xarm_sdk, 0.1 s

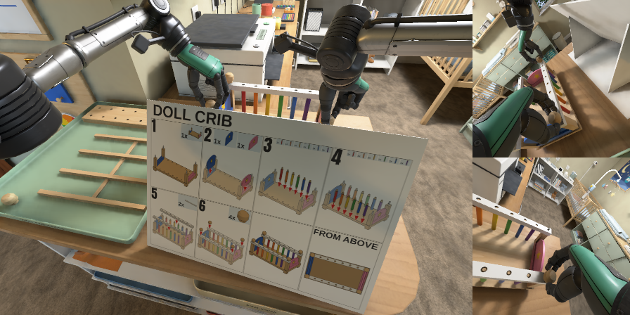R 618 -93 157, -1 0 -100, 89 -45 -1, 22, tips 7 28 123, 24 62 124, 5 68 125, -11 43 56, -22 42 51. L 644 191 158, 2 -1 -100, 2 100 -1, 21, tips 15 -28 124, 24 -64 125, 7 -64 125, -10 -43 56, -22 -42 51. Base. Head 11 34. Camera 170 18 457, 68 16 -71, 19 -98 -4
right.set_servo_cartesian([618.1, -93.0, 156.6, -179.7, 0.1, 63.2])
right.set_gripper_position(191)
right.move_thumb(6.7, 28.1, 123.4)
right.move_index(24.1, 61.8, 123.7)
right.move_middle(5.3, 67.6, 125.4)
right.move_ring(-10.5, 42.8, 55.7)
right.move_little(-22.0, 41.6, 50.5)
left.set_servo_cartesian([644.4, 191.1, 157.9, -179.7, 1.0, 178.9])
left.set_gripper_position(183)
left.move_thumb(15.3, -28.4, 124.1)
left.move_index(23.6, -64.0, 125.5)
left.move_middle(6.8, -64.0, 125.1)
left.move_ring(-10.1, -43.4, 55.6)
left.move_little(-22.0, -41.8, 50.6)
base.move(0.0, 0.0, 0.0)
head.move(11.4, 34.3)

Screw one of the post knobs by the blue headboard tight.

right.set_servo_cartesian([617.3, -93.2, 156.1, -179.8, 0.3, 63.5])
right.set_gripper_position(213)
right.move_thumb(7.7, 27.1, 122.4)
right.move_index(24.0, 63.3, 123.9)
right.move_middle(5.3, 69.6, 124.4)
right.move_ring(-10.7, 43.1, 55.5)
right.move_little(-21.5, 41.4, 50.7)
left.set_servo_cartesian([644.2, 191.3, 158.1, -179.8, 1.0, 178.8])
left.set_gripper_position(47)
left.move_thumb(16.4, -42.7, 120.2)
left.move_index(22.3, -56.8, 123.4)
left.move_middle(6.8, -58.7, 123.1)
left.move_ring(-10.4, -43.0, 55.7)
left.move_little(-21.5, -41.6, 50.9)
base.move(0.1, -0.1, 0.0)
